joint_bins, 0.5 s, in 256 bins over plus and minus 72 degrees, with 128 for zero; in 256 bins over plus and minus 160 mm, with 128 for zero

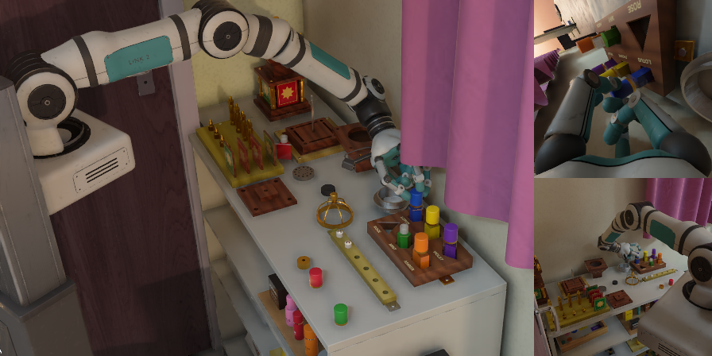R joints 21 79 54 116 -71 -159, 608 -437 83, -35 -78 -53, 93 -23 -27, 20, tips 0 -17 144, -22 7 87, -9 -14 111, -13 16 149, -39 -13 146. Torso joints 766. Base. Camera -594 -1286 1115, 57 61 -55, 69 -72 -8

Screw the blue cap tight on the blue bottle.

128 128 128 128 128 128 34 128 111 134 128 128 128 128 128 128 115 151 136 128 128 128 128 128 128 128
